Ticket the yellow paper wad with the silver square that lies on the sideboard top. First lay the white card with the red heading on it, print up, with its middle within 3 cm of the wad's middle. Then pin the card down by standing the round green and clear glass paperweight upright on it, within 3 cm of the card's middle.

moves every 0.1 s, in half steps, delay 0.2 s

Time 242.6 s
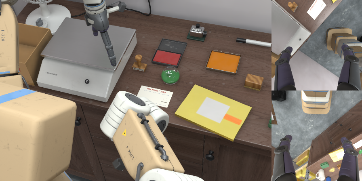C550 R490721365500600499458500591126t500426646i500574647e500640310 L455716475500600500542500409126t500575646i500426647e405639450

R498498496 L498496496
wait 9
L498498498
L494496503500494498500
L485494513500484496500
L474490524501474492500
L465490533501464490500e461508505
L454494540499454486500e451512506
L446498546497446484500e441518507
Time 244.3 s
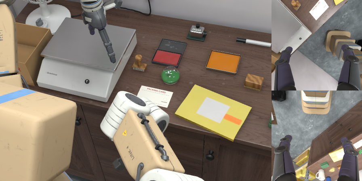C550 R490721365500600499458500591126t500426646i500574647e500640310 L452715479504600500553498416126t500575646i500426647e399640452

L438506547494438481500e435530511
L436516547488432481500e435540513
L436532541484428481500e434552517
L441546535479426482500e436560517
L450562524473424482500e444572519
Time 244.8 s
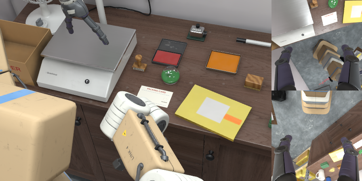C550 R490721365500600500458500591126t500426646i500574647e500641310 L439717490518598499585484449126t500575646i500426647e385646453

L465576513467426483500e454582520
L486586503463430487500e472588524
L507592493461436491500e486592525
L528596480456440492500e504598528
L548592472458446497500e518592528
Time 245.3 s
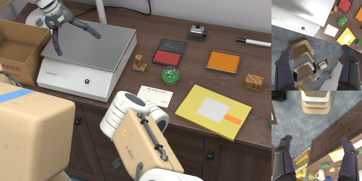C550 R490721365500600500458500591126t500426646i500574647e500640310 L429734497536593492592466517126t500575646i500426647e371665458

L569584464460452501500e538580527
L582572461461460507500
L590554459467466509500
L594538462473470512500e572540522
L591524467481474514500e579522519
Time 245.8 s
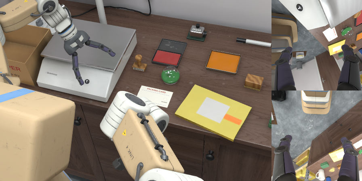C550 R490721365500600500458500591126t500426646i500574647e500640310 L443757490545586477572481567126t500575646i500426647e377687465

L588506477489476517500e585504517
L580498481495478518500e581494515
L573486490499480516500e576484506
L562478497503480514500e570476506
L552472504507480513500e558470499
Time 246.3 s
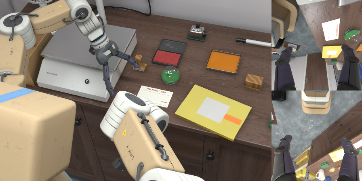C550 R490721365500600499458500591126t500426646i500574647e500640310 L466764483539588472555502583126t500575646i500426647e397692469

L544468508509482511500e552470498
L531472509509486509500e542476498
L525472508509488507500e535472495
L517478507508490505500
L510482505506494502500
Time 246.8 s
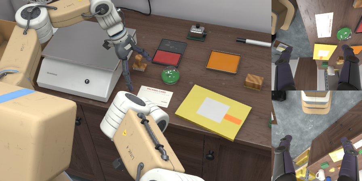C550 R490721365500600499458500591126t500426646i500574647e500640310 L479758485533593482541503591126t500575646i500426647e410685470

L502490500
hold
hold
hold
hold
L499494494
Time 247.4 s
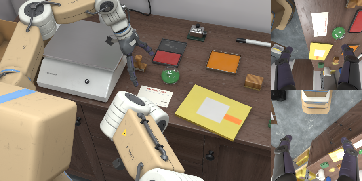C550 R490721365500600499458500591126t500426646i500574647e500640310 L482755487532594488536500593126t500575646i500426647e413682469

L499494492
L499494494
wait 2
Lt500499500i500501500
L500500498t500488500i500512500
L504502498500498500500
L506506500t500489500i500511500
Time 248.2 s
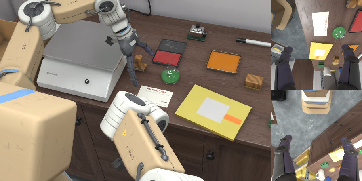C550 R490721365500600499458500591126t500426646i500574647e500640310 L482755486532594488536500593126t500574646i500426647e413682469

L508508501t500493499i500510499
L508512503t500494500i500511500
L508512503t500495500i500511500
L508512503t500494500i500512500
L508512503500498500500t500493500i500505500
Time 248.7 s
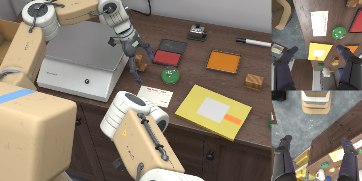C550 R490721365500600499458500591126t500426646i500574647e500640310 L484757487532594488536500593098t500559646i500444647e415683469

L508514503t500492500i500505500
L508514501t500492500i500503500
L508514501t500501500i500506500
L506514500t500492500i500521498
L506514499t500498500i500501500
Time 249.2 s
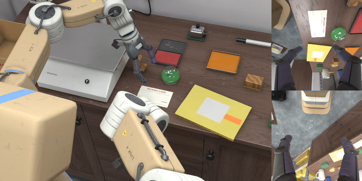C550 R490721365500600499458500591126t500426646i500574647e500640310 L486762489532594488535501594078t500548646i500454647e419684468

L504512498t500497500
L502510498502498500500t500495500i500503500
L500506498t500500499i500495500
L500502498i500496500
Lt500503500
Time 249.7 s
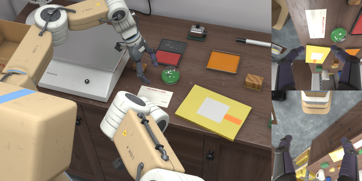C550 R490721365500600499458500591126t500426646i500574647e500640310 L488766490532594488535500594068t500544646i500460647e422686468

hold
hold
R498502496 L498500496
R498514498e511532511 L498512496e506522499
R500530498e517558515 L498528496e506544499
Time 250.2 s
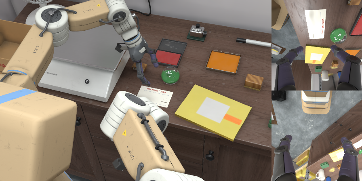C550 R490721365500600499458500591126t500426646i500574647e500640310 L488767490532594488534500594072t500545646i500456647e422687468

R500544496e519574516 L498544496e506560499
R498554496e519576516 L498554496e508566499
R498548496e513566513 L496546496e508558499
R498544496e507556511 L496542496e506552499
R498536496e501546506 L498534496e506548499
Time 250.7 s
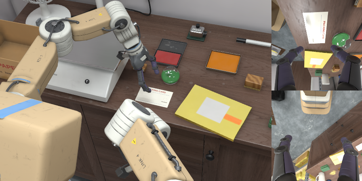C550 R490733365500600499458500591126t500426646i500574647e505657313 L488779490532594488534500594072t500545646i500456647e422701468

R498536496e500542506 L498536496e508548499
R498536496e500540504 L498536498e508548499
R498538498e500540504 L498536498e508550499
R498528498e496534502 L498524496e506546500
Re494522501 L498510496e506532500
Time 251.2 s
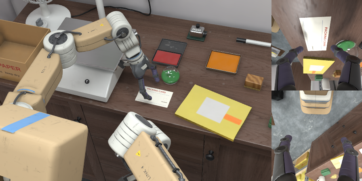C550 R490742365500600499458500591126t500426646i500574647e506666314 L488788490532594489534500594072t500545646i500456647e422710468

R498500496
hold
hold
hold
L496512496
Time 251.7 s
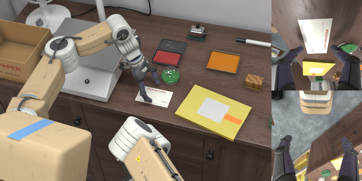C550 R490744365500600499458500591126t500426646i500574647e505671314 L488791490532594489534500594072t500545646i500456647e422717468

L497524494
L496528496
L498524496e504508496
hold
L496510496500500500500
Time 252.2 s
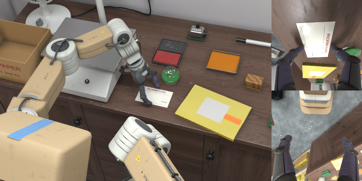C550 R490745365500600499458500591126t500426646i500574647e505671314 L488795490532594488534500594072t500545646i500456646e422719468

Lt500499500
hold
Lt500495496i500505494
L496514496t500494493
L496516496i500506493
L494514496t500493496i500501499
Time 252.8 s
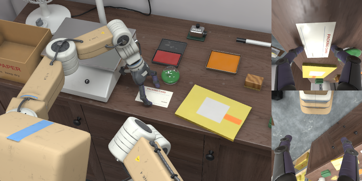C550 R490745365500600499458500591126t500426646i500574647e505671314 L488796490533594488534500594070t500545644i500458643e422719468

L494514496t500494500i500506500
Lt500493501
Li500507500
Lt500494500
L495512494
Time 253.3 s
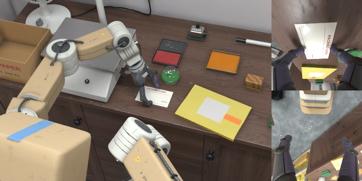C550 R490745365500600500458500591126t500426646i500574647e505671314 L488797490533594489534499594064t500542639i500462639e422719468

L493504491
L493492493
L493474493
L497454494
L499434494
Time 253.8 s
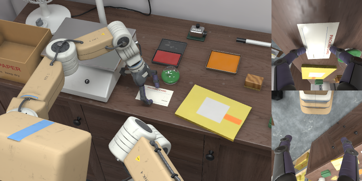C550 R490745365500600499458501591126t500426646i500574647e505671314 L488797490532594489534499594059t500541640i500464639e422719468

L499432494e506460500
L499452494
hold
hold
L498498498
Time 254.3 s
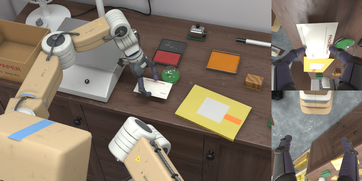C550 R490745365500600499458500591126t500426646i500574647e505671314 L488784490532594488534500594059t500540640i500464640e421712469

hold
hold
L521480486500490500500
L546466474500482500500e531476493
L571466462500478500500i500505498e550470482
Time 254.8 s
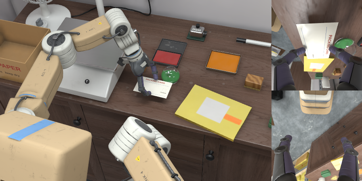C550 R490745365500600499458500591126t500426646i500574647e505671314 L488784490532594488534500594059t500540640i500464640e421711469

L586474455502478500500
L596484454502478500500
L596494454500478500500
L598500452500478498500
L594508452500478498500
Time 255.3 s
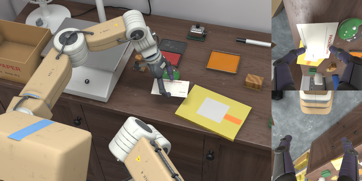C550 R490745365500600499458500591126t500426646i500574647e505671314 L506778482533594494517500599059t500540640i500464639e434707464

L594518452500478500500
L588532455500478500500e618526385
L578542460502478500500e605540374
L559544471504478498500
L536538479504480498500
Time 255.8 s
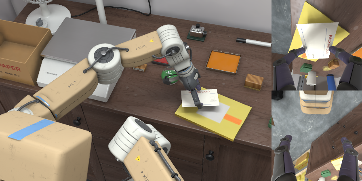C550 R490745365500600499458501591126t500426646i500574647e505671314 L531783470533594500497502600059t500540640i500464639e461709444

L517540485500480498500
L504530494500484498500
L498520496
hold
L495508494500500500500
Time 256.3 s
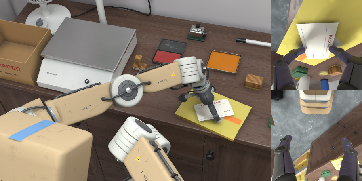C550 R490745365500600499458501591126t500426646i500574647e505671314 L541793467533594506480501598060t500539640i500463639e470719430

hold
L492506495
hold
hold
L492500495t500497500i500504500
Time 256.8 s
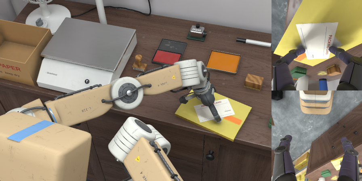C550 R490745365500600499458500591126t500426646i500574647e505671314 L542793467533594509478499598060t500539639i500463639e470719429

L492496495t500499500i500502500
L492490495t500501502i500499502
L492480495t500502504i500496505
L490462499t500505506i500494507
L481446506500496500500t500511505i500488506e488458525
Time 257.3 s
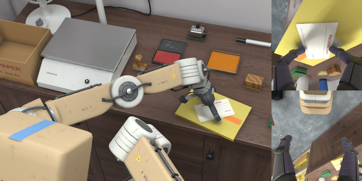C550 R490745365500600499458501591126t500426646i500574647e505671314 L542793467533594508479500598061t500540640i500463640e470719429

L462436523500488498500e464442565
L445432540500482498500i500493501e441440585
L431438554500480498500
L425456560502480498500
L423470562502480498500
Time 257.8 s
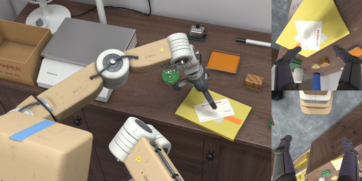C550 R490745365500600499458500591126t500426646i500574647e505671314 L535779474534593511470500595084t500551646i500450647e463707441

L420478566500478498500
L420488570500478498500
L422496568502478498500
L422506568502478498500
L428512564500478496500
